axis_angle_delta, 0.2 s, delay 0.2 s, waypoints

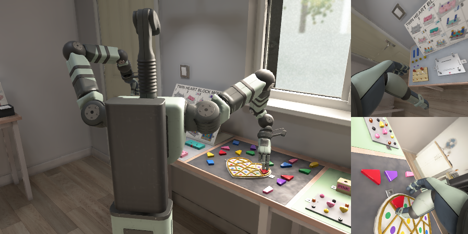R 282 -477 54, 0 -3 -100, -98 18 -1, 49, tips 12 9 104, 20 70 106, 5 70 105, -8 34 56. L 524 201 308, 0 0 -100, -100 0 0, 81, tips 13 10 103, 18 -89 104, 3 -89 105, -11 -90 102. Base. Camera -914 -262 661, 94 16 -31, 16 -99 -2

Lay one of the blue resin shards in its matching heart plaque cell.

right position: 2.1 -2.4 0.4; rotation: 0.00 0.00 1.00 33.3; gripper: 7.5; thumb: 0.0 -1.2 0.0; index: 0.0 1.2 -0.1; middle: 0.0 1.3 0.0; ring: 0.0 0.0 0.0
left position: 0.0 0.1 0.0; rotation: -0.94 -0.33 0.01 0.1
base: 0.0 0.0 0.0
